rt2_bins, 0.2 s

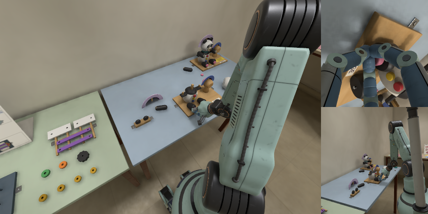R 326 -255 43, 61 0 -79, 79 0 61, 5, tips 0 -13 149, 8 -5 144, -7 -6 143. Base. Head -31 52. Camera 32 172 675, 53 -32 -79, -51 -86 0

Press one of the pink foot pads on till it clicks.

0 127 128 128 128 128 128 254 128 127 128 128 129 128 128 129 128 128 128 128 128 128
